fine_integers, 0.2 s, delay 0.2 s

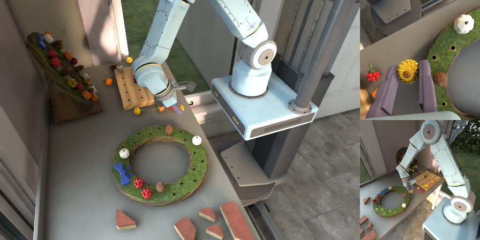R 412 114 113, -48 13 -87, 26 97 -1, 29. Base. Camera 644 758 724, -25 -68 -69, -94 34 0
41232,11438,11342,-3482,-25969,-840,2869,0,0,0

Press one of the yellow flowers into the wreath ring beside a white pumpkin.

41967,18884,8580,-4493,-25825,-1163,0,4,9,0
